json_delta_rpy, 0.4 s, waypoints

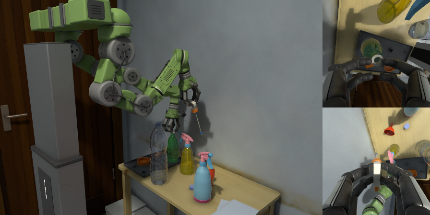R 519 -241 420, 41 0 -91, -87 32 -39, 9, tips 19 -10 146, 18 15 146, -18 13 145, -18 -12 145. L 581 -27 186, -21 -3 -98, -96 -17 21, 20, tips 18 19 131, 18 -17 131, -18 -14 130, -18 15 130. Base. Camera -505 -1035 681, 69 69 -22, 71 -71 -1

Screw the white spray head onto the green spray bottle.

{"right": {"position": {"x": 0.0, "y": 0.1, "z": 0.1}, "grip": 0.00, "thumb": {"thumb_x": -0.7, "thumb_y": 27.7, "thumb_z": -16.7}, "index": {"index_x": -1.0, "index_y": -38.0, "index_z": -23.1}, "middle": {"middle_x": 0.0, "middle_y": -35.4, "middle_z": -22.2}, "ring": {"ring_x": 0.0, "ring_y": 34.7, "ring_z": -21.9}}, "left": {"position": {"x": -1.7, "y": -0.2, "z": 0.7}, "grip": 0.04, "thumb": {"thumb_x": 0.0, "thumb_y": -2.0, "thumb_z": -1.1}, "index": {"index_x": 0.0, "index_y": 2.2, "index_z": -0.9}, "middle": {"middle_x": 0.0, "middle_y": -0.3, "middle_z": 0.1}, "ring": {"ring_x": 0.0, "ring_y": 0.1, "ring_z": -0.1}}, "base": {"forward": 0.1, "left": 0.0, "turn_left": 0.0}}
